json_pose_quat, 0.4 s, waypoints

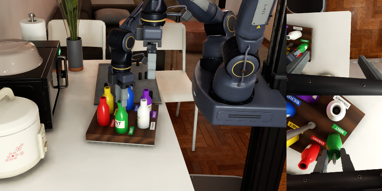R 451 186 895, 1 1 -100, -57 82 0, 26. L 348 383 1109, 0 0 -100, 0 100 0, 110. Base. Camera 348 1308 1474, 2 -90 -44, -100 -3 2
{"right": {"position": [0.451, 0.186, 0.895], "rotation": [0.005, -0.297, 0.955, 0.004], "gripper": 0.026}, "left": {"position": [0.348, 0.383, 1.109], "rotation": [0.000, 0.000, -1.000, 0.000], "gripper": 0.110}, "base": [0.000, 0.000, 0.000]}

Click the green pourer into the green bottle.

{"right": {"position": [0.450, 0.186, 0.900], "rotation": [-0.001, -0.298, 0.955, 0.003], "gripper": 0.000}, "left": {"position": [0.350, 0.384, 1.109]}}
